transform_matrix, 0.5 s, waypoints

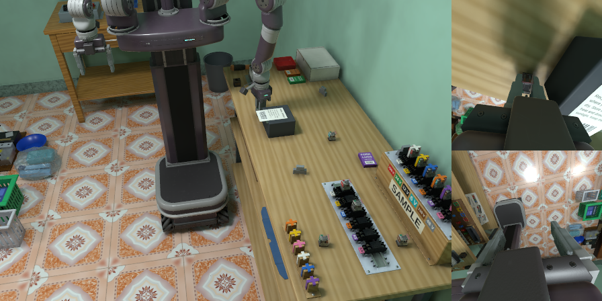R 306 -278 324, 0 0 -100, 0 -100 0, 94. L 266 341 27, 0 0 -100, 98 21 0, 20. Base. Camera 1614 9 985, -75 10 -65, 16 99 -3
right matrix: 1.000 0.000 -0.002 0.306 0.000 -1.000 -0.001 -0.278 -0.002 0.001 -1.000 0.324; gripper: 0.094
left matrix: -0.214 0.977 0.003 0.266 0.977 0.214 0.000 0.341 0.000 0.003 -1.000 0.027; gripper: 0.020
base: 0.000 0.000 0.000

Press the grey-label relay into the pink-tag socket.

right matrix: 1.000 0.001 -0.002 0.306 0.001 -1.000 -0.001 -0.278 -0.002 0.001 -1.000 0.323
left matrix: -0.203 0.979 -0.004 0.266 0.979 0.203 -0.004 0.341 -0.003 -0.005 -1.000 0.077; gripper: 0.000
